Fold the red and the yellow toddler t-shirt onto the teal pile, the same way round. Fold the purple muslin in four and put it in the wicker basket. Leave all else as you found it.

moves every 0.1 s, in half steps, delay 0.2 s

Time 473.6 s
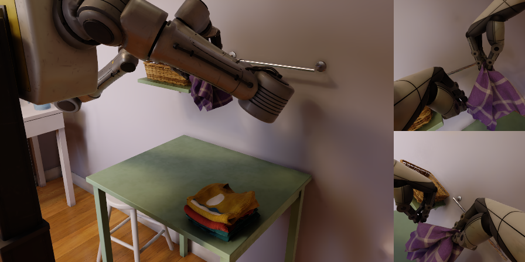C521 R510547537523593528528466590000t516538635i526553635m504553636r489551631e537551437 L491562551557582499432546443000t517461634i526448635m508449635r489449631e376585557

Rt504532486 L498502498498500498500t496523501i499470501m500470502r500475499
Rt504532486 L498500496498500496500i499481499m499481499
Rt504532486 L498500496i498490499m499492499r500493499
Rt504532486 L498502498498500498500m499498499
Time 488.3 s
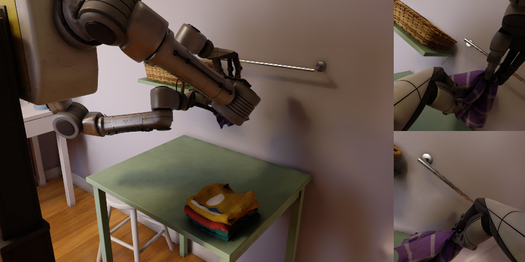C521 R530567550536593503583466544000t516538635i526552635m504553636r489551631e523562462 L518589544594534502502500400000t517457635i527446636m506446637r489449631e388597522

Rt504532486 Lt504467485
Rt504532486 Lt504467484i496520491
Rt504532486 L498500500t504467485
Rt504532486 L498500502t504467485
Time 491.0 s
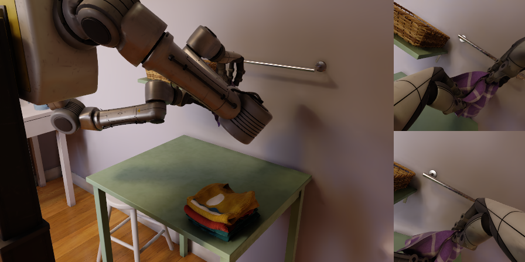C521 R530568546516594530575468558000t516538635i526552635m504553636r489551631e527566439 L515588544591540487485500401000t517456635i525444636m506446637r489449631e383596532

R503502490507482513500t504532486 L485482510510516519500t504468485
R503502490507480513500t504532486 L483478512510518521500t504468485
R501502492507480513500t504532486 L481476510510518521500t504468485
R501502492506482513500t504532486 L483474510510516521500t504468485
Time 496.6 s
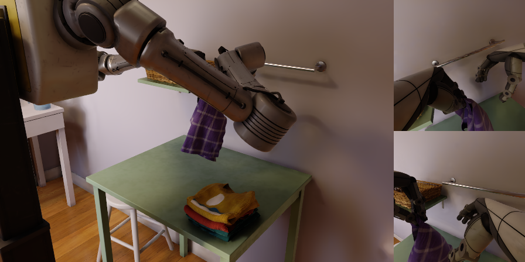C521 R528573541461583541551482584070t512508634i525594635m506594635r489595631e532558413 L505567551539592497437524426000t518455635i526444636m506446637r489449631e397559577

Lt504468485
Lt504468485
Lt504468485
Lt504468485
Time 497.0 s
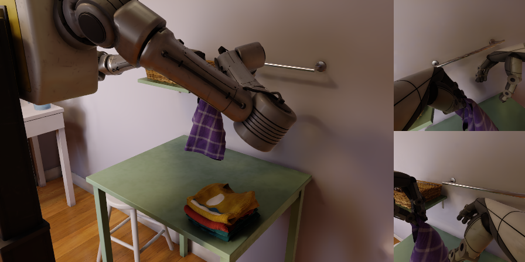C521 R528573541461583541551482584070t512508634i525594635m506594635r489595631e532558413 L505567551539592497437524426000t518455635i526444636m506446637r489449631e397559577

Lt504468485
R505492493500500502500 Lt504468485
R519486486502498504500 Lt504468485
R533486472503498508500 Lt504468485
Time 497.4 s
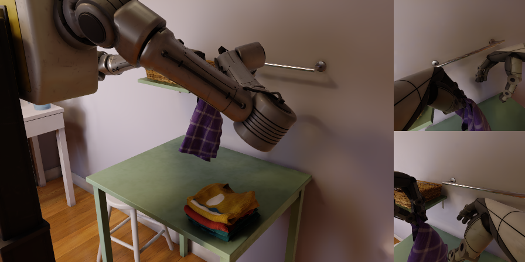C521 R528573541461583541551483584070t512508634i525594635m506594635r489595631e532558413 L505567551539592497437524426000t518455635i526444636m506446637r489449631e397559577

R544490463503500512500 Lt504468485
R548504459504500514500 Lt504468485
R546522459502500514500 Lt504468485
R538536462502502514500 Lt504468485
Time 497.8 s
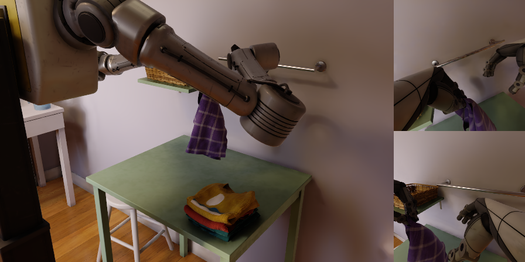C521 R536571535455579542551484584070t512508634i525594635m506594635r489594631e534552407 L505567551539592496437524426000t518455635i526444636m506446637r489449631e397559577

R532544466502502514500 Lt504468485
R525554473501502512500 Lt504468485
R520558478503502512500 Lt504468485
R512564483501504512500 Lt504468485
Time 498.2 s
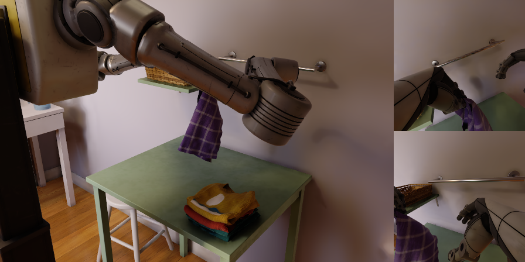C521 R545580528448573543553488584070t512508634i525594635m506594635r489594631e534548399 L505567551539592497437524426000t518455635i526444636m506446637r489449631e397559577

R509564487501504510500 Lt504468485
R503566490501502508500 Lt504468485
R501566492501502508500 Lt504468485
R499560494501502506500 Lt504468485
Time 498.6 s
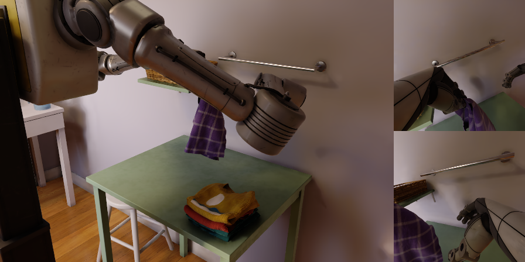C521 R548594524443568546556492582070t512508634i525594635m506594635r489594631e531553398 L505567551539592497437524426000t518455635i526444636m506446637r489449631e397559577

R498550496500502504500 Lt504468485
R498536498500502504500 Lt504468485
R498526498e497510510 Lt504468485
R496512498 Lt504468485
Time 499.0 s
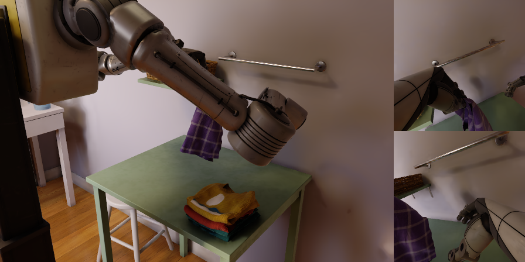C521 R548606523440565547557494582070t512508634i525594635m506594635r489594631e527559399 L505567551539592497437524426000t518455635i526444636m506446637r489449631e397559577

R496502498500502500500 Lt504468485
Lt504468485
Lt504468485
Lt504468485
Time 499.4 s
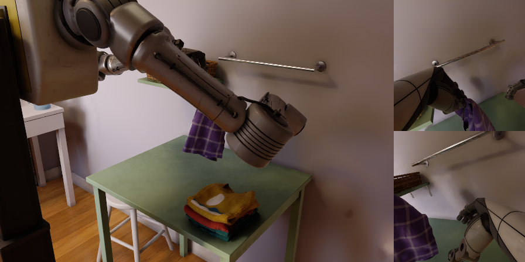C521 R548609523440564548558494581070t512508634i525594635m506594635r489594631e527561400 L505567551539592497437524426000t518455635i526444636m506446637r489449631e397559577

Lt504468485
Lt504468485
Lt504468485
Lt504468485
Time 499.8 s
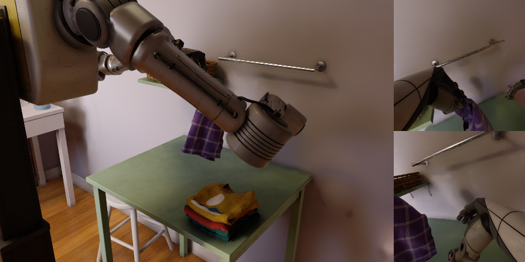C521 R548609523440564548558494581070t512508634i525594635m506594635r489594631e527561400 L505567551539592497437524426000t518455635i526444636m506446637r489449631e397559577

Lt504468485
Lt504468485
R498498500 Lt504468485
Lt504468485
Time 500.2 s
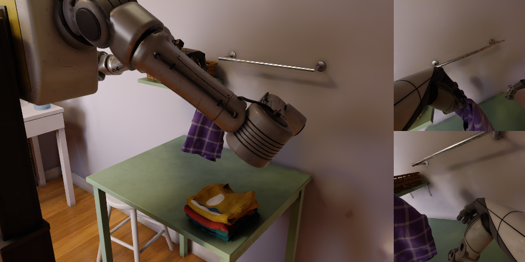C521 R548609523440564548558494581070t512508634i525594635m506594635r489594631e527560400 L505567551539592497437524426000t518455635i526444636m506446637r489449631e397559577

Lt504468485
Lt504468485
Lt504468485
Lt504468485
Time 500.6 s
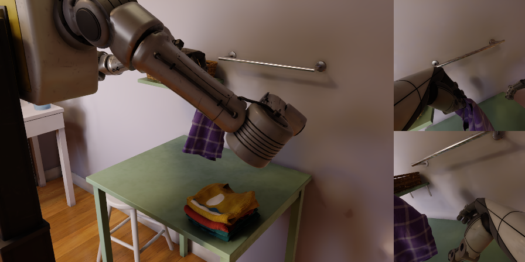C521 R548609523440564548558494581070t512508634i525594635m506594635r489594631e527561400 L505567551539592497437524426000t518455635i526444636m506446637r489449631e397559577

Lt504468485
Lt504468485
Lt504468485
Lt504468485
